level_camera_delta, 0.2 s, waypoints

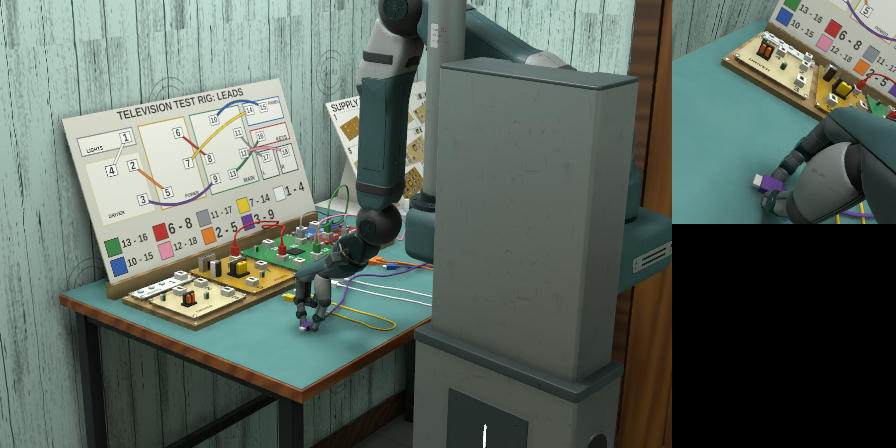R -47 683 1537, -14 98 -13, -68 -1 73, 2, tips 14 34 124, 16 59 126, 6 44 70. Base. Camera 698, 0 31 95, 100 0 0

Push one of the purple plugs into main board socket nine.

R501503503487527517498t501506498i501494498m500500497 B500500500
